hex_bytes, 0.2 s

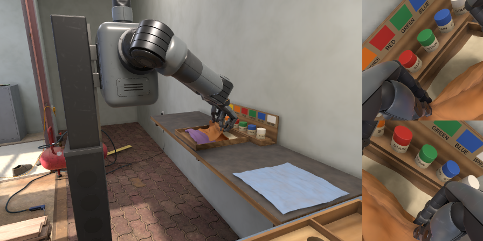R 225 347 1155, -30 95 -6, 92 30 25, 0, tips 16 35 122, 24 48 124, 6 47 123, -14 43 56. L 204 346 1327, -16 99 -3, -98 -17 -8, 0, tips 17 -39 125, 24 -52 125, 6 -50 125, -14 -43 56. Base. Camera 1218, 0 25 97, 100 1 0

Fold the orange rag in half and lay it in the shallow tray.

80585E820834807800FFF8008008008008008008008008008008008007E97B683B8627EB80AFFF800800800800800800800800800800800800800800800
